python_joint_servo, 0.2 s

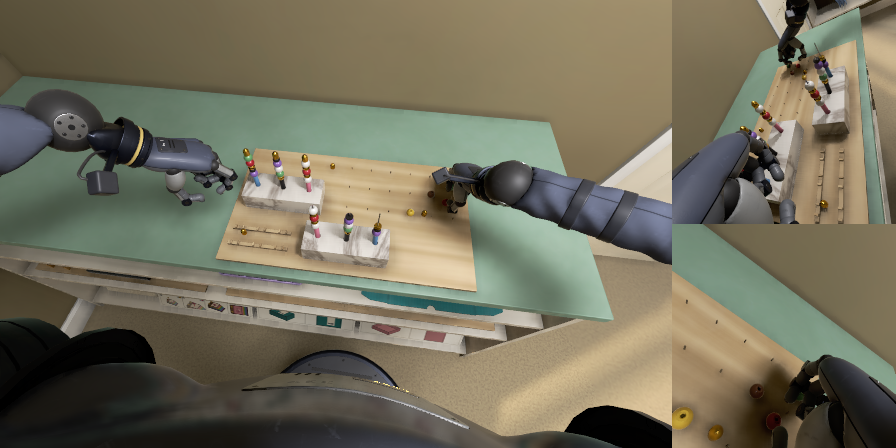R joints 65 50 -92 104 33 -55 74, 555 -195 32, 0 7 -100, 100 1 0, 15, tips 17 26 106, 17 68 108, 6 44 74, -10 40 66, -21 39 59. L joints 109 86 -122 124 102 -45 -24, 399 279 161, -6 -4 -100, -58 81 0, 11, tips 18 -29 106, 18 -65 108, 6 -43 74, -10 -41 66, -22 -39 60. Torso joints 714. Base. Head 8 60. Camera 117 10 609, 50 7 -86, 14 -99 0
right.servo_j([1.140, 0.872, -1.607, 1.820, 0.581, -0.953, 1.297])
right.gripper.move(0.015)
right.move_thumb(0.017, 0.026, 0.106)
right.move_index(0.017, 0.068, 0.108)
right.move_middle(0.006, 0.044, 0.074)
right.move_ring(-0.010, 0.040, 0.066)
right.move_little(-0.021, 0.039, 0.059)
left.servo_j([1.910, 1.506, -2.133, 2.167, 1.785, -0.782, -0.422])
left.gripper.move(0.011)
left.move_thumb(0.018, -0.029, 0.106)
left.move_index(0.018, -0.065, 0.108)
left.move_middle(0.006, -0.043, 0.074)
left.move_ring(-0.010, -0.041, 0.066)
left.move_little(-0.022, -0.039, 0.060)
torso.move(0.714)
base.move(0.000, 0.000, 0.000)
head.move(0.143, 1.044)

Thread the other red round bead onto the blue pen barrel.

right.servo_j([1.135, 0.869, -1.608, 1.815, 0.577, -0.949, 1.298])
right.move_middle(0.006, 0.044, 0.073)
right.move_ring(-0.010, 0.041, 0.065)
left.servo_j([1.911, 1.504, -2.133, 2.167, 1.782, -0.783, -0.418])
left.move_thumb(0.018, -0.029, 0.107)
left.move_index(0.017, -0.065, 0.108)
left.move_ring(-0.010, -0.041, 0.065)
left.move_little(-0.021, -0.039, 0.059)
